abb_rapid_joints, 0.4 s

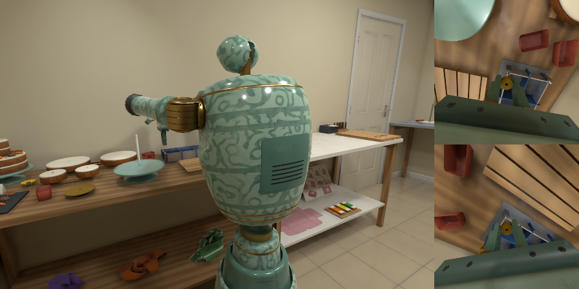R joints 82 0 -47 51 101 -139 -136, 617 -68 963, -1 1 -100, -72 70 1, 23. L joints 106 28 -102 64 133 -103 158, 614 219 975, -1 0 -100, 100 1 -1, 23. Torso joints 294. Base. Camera -572 416 1222, 89 -40 -22, -42 -91 -3
T_ROB_R: MoveAbsJ [82.0,0.0,-47.4,50.7,101.4,-138.5,-135.9], vmax, fine, tool0;
T_ROB_R: g_MoveTo 23.3;
T_ROB_L: MoveAbsJ [106.4,27.7,-102.3,64.0,132.6,-103.3,158.1], vmax, fine, tool0;
T_ROB_L: g_MoveTo 23.4;
Set_torso [294.1];
Set_base [0.0,0.0,0.0];

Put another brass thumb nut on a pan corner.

T_ROB_R: MoveAbsJ [81.9,0.1,-47.3,50.8,101.5,-138.5,-135.9], vmax, fine, tool0;
T_ROB_R: g_MoveTo 0.0;
T_ROB_L: MoveAbsJ [105.1,26.9,-101.9,63.0,131.3,-102.0,156.9], vmax, fine, tool0;
T_ROB_L: g_MoveTo 0.0;
Set_base [0.0,0.1,0.0];
